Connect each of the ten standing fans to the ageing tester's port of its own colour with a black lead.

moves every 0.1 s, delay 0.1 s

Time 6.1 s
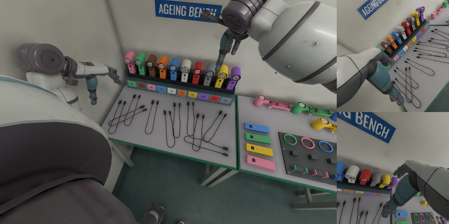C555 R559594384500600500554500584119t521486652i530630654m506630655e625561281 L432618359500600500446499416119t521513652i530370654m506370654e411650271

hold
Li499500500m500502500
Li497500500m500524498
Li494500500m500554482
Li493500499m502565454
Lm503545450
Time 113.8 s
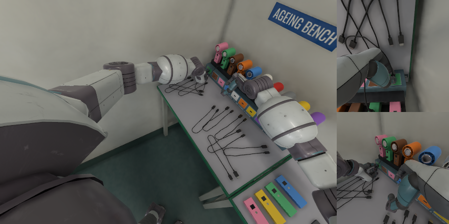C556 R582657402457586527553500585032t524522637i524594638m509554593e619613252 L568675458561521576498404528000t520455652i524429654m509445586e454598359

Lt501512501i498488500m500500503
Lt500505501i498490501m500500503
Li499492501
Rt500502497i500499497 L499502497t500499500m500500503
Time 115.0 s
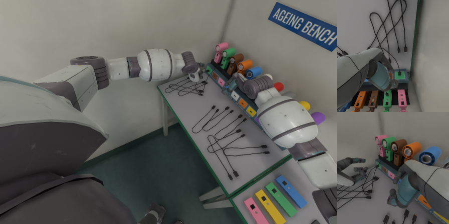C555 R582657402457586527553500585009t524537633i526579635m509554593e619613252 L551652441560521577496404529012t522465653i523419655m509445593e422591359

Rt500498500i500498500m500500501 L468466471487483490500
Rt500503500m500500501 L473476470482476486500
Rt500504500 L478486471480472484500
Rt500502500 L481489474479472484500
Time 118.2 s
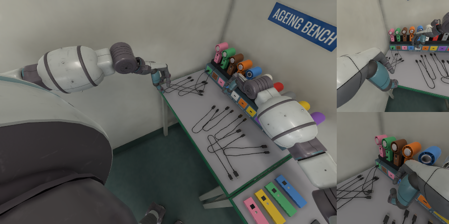C555 R582656402458587526553500585006t524539633i527577635m508554593e618613253 L495631378531594483448502414012t522465653i523419655m509445593e359580318

R472484515498498494500 L481532503500504500500
R461490519497498492500 L476540504500505500500
R450493525496497490500e474492541 L474546505500506500500
R446497527496497488500e469489545 L473548506500507500500
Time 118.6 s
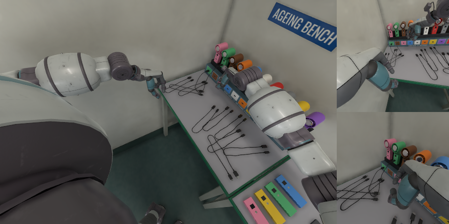C555 R568651409466591522550498586006t524539633i527577635m508554593e611610265 L487646379529594481442502418012t522465653i523419655m509445593e355576315

R445500528496497487500e463488547 L475543505500506500500
R445501528496497487500e458487545 L480533505501505500500
R445503528496497488500e453486544 L485525502
R444507527496496488500e450484543 L490517501500502500500
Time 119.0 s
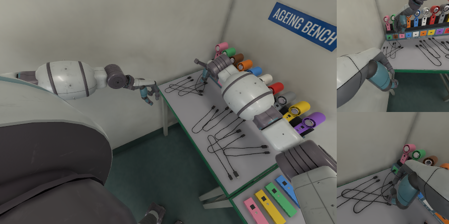C555 R546652420482597515545495589006t524539633i527577635m508554593e594605283 L478661380528594480437502423012t522465653i523419655m509445593e354573314

R444511527496496488500e453472544 L495508500
R446516526497497488500e454461545
R453524524497498490500e450462540
R460530520498498491500e443477529
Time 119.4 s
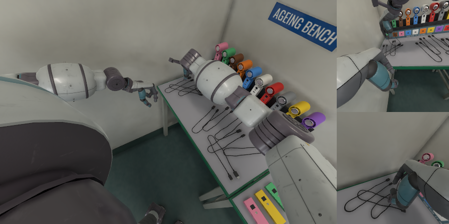C556 R525659430497599510540492591006t524539633i527577635m508554593e574592300 L477663380528594479436502423012t522465653i523419655m509445593e354573314

R471534514498498494500e448495516
R482532508499499496500e459504507
R493526503e475507501
R498518501e486506498
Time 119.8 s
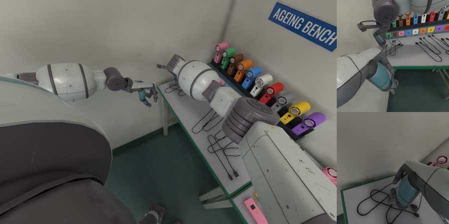C556 R517671434503600507538492592006t524539633i527577635m508554593e556591305 L477663380528594479436502423012t522465653i523419655m509445593e354573314

R500510499
R499505499
hold
hold
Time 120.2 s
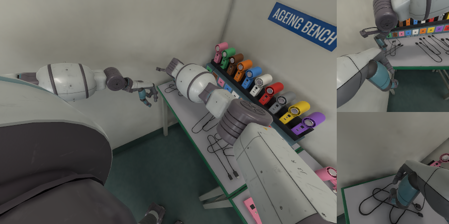C555 R516674434503600508538491592006t524539633i527577635m508554593e554592305 L477663380528594479436502423012t522465653i523419655m509445593e354573314

hold
hold
R501517499
R501531499500499500500
R500533498
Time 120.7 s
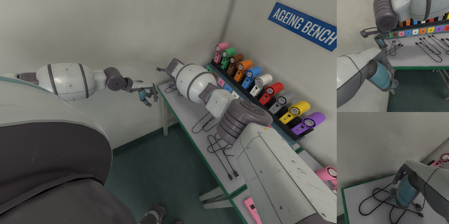C555 R517678434503600508538492592006t524539633i527577635m508554593e551594304 L477663380528594479436502423012t522465653i523419655m509445593e354573315

R500520500
R501511501
R500509499
hold
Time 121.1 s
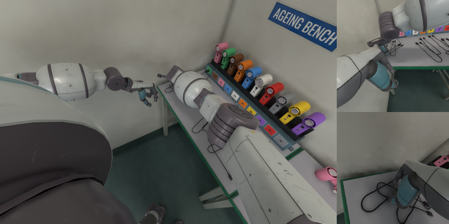C555 R517686434503600508537492592006t524540633i527577635m508554593e546595304 L477663380528594479436502423012t522465653i523419655m509445593e354573314

R500505500t500500501
hold
Rt500501502i500497501
Rt500503501i500496500
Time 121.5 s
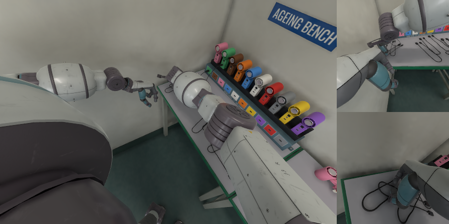C555 R516686434503600508537492592004t524541632i527577635m508554593e546596304 L477663380528594479436502423012t522465653i523419655m509445593e354573315

Ri500495500
Rt501498501i501495500
Rt501498501i501495500
Ri501495500
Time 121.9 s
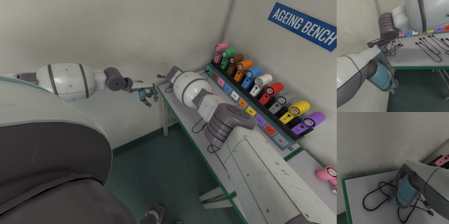C555 R516686434503600508537492592001t524542632i527571635m508554593e546596304 L477663380528594479436502423012t522465653i523419655m509445593e354573315

Ri500495500
Ri500495500
Ri500495499
Rt500501501i500499500
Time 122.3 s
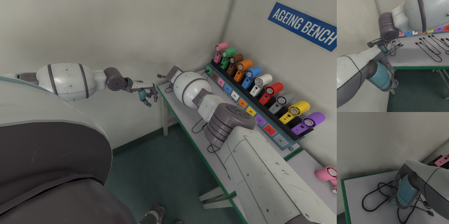C555 R516686434503600508537492592000t524541632i528565635m508554593e546595304 L477663380528594479436502423012t522465653i523419655m509445593e354573315

Rt501505500i501497499m500500499
Rt501509498i501494497m500499496
Rt502511496i502492495
Rt502511496i502493495m500500496
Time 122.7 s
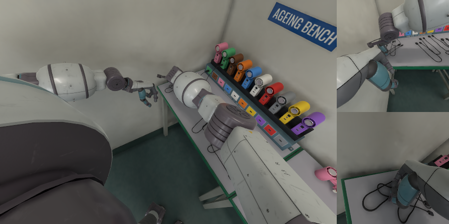C555 R516686434503600508537492592000t524544632i529561634m509554590e546596304 L477663380528594479436502423012t522465653i523419655m509445593e354573315

Ri501493496m500500496
Rm500500496
Rt500510497i496495497m500500496
Rm500500496
